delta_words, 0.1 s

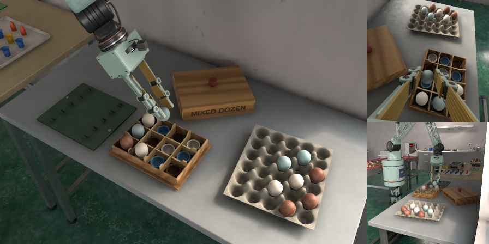R -61 758 789, 52 82 -22, -41 1 -91, 39. Base. Camera 876, 0 72 69, 100 -1 0

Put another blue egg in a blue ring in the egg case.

R left 3 down 4 away 1 tipleft 1 close 5 B500500500
